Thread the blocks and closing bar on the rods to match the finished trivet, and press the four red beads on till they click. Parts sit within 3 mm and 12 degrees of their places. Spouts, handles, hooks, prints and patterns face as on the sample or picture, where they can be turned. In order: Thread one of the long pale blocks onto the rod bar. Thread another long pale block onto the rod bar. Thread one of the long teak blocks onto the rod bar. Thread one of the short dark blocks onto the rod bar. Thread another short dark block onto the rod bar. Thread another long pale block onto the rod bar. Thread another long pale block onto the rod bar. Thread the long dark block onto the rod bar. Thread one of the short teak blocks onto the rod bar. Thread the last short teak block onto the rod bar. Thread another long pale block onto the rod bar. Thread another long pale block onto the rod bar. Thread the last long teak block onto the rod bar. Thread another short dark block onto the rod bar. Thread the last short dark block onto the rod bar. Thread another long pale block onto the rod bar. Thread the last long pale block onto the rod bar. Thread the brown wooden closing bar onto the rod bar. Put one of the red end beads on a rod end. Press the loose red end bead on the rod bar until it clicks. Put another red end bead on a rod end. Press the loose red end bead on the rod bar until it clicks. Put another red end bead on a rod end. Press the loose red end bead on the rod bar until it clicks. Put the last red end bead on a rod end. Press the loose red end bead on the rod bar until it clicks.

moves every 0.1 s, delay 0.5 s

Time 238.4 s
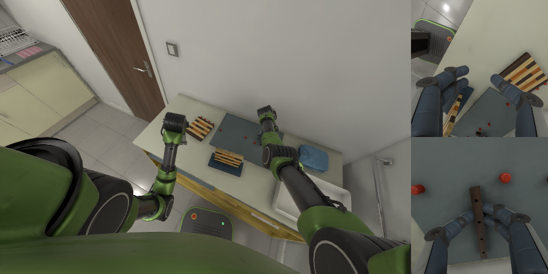C557 R601702379500600500417500556012t500484646i512512647m488513647e571621306 L470661354500600500494500600035t500527645i512475646m488475647e453656268

R461452473500468500500
R454457467499462500500
R452460465499459500500
R451462465499458500500
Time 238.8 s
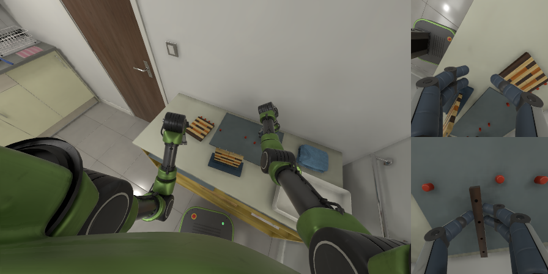C557 R599691377500600500413500550012t500484646i512512647m488513647e569628300 L470661354500600500494500600035t500527645i512475646m488475647e453656268

R450463465499457500500
R450465464499457500500
R450466464499457500500
R449468463499456501500
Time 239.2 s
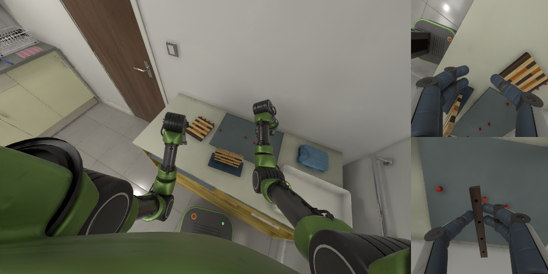C557 R584675367500600500400500510012t500484646i512512647m488513647e561641285 L470661354500600500494500600035t500527645i512475646m488475647e453656268

R449471462499456501500
R449477461500455501500
R451484461500457501500
R459492467500464501500
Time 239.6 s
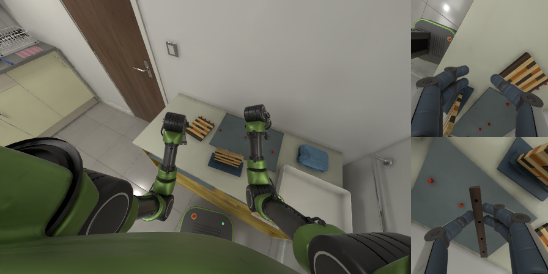C557 R567662355501600500409501458012t500484646i512512647m488513647e556648272 L470661354500600500494500600035t500527645i512475646m488475647e454656269

R470497474500473501500
R483500485500484501500
hold
hold
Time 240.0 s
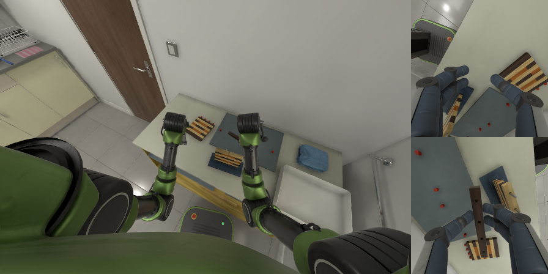C557 R549654341501600500444500417012t500484646i512512647m488513647e553652261 L470661354500600500494500600035t500527645i512475646m488475647e454656269

R500500499
hold
R500500498
R500500496500501500500
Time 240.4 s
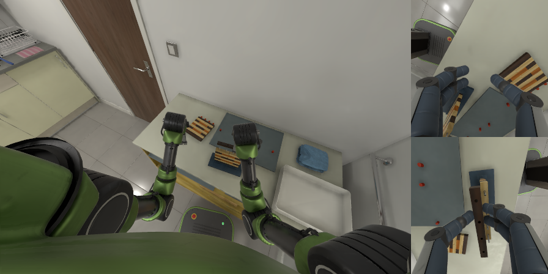C557 R541653335501600500466500406012t500484646i512512647m488513647e553654256 L470661355500600500494500600035t500527645i512475646m488475647e454656269

R499501495500501501500
R499502493500502501500
R498502493
R499501493501502501500
R499501493
